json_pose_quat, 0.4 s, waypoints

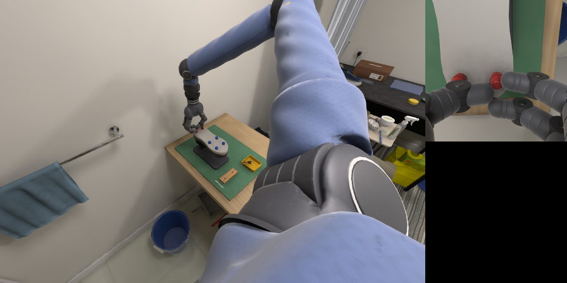R 698 -614 173, 0 0 -100, 23 97 0, 0, tips 0 -14 159, 15 14 162, -15 2 156. Base. Head -50 44. Camera 110 -73 847, 46 -55 -70, -76 -65 0
{"arm": {"position": [0.698, -0.614, 0.173], "rotation": [0.002, -0.116, -0.993, 0.001], "gripper": 0.000, "thumb": [0.000, -0.014, 0.159], "index": [0.015, 0.014, 0.162], "middle": [-0.015, 0.002, 0.156]}, "base": [0.000, 0.000, 0.000], "head": [-0.868, 0.767]}

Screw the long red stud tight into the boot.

{"arm": {"position": [0.695, -0.618, 0.172], "rotation": [0.002, -0.499, -0.867, 0.000], "thumb": [0.000, -0.004, 0.153], "index": [0.015, 0.002, 0.155]}}
